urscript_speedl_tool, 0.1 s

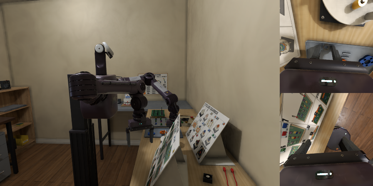R -9 381 810, 0 100 0, -95 0 -30, 110. L 244 525 1226, 0 100 0, -100 0 8, 35. Base. Camera 545, 0 15 99, 100 3 0

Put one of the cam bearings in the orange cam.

speedl(in_tool([0.000, 0.000, 0.000, 0.00, 0.00, 0.00]), a=5) # right
rq_move(0) # right
speedl(in_tool([-0.002, 0.004, 0.012, 0.00, 0.00, 0.00]), a=5) # left
rq_move(254) # left
set_base([0.000, 0.000, 0.00])
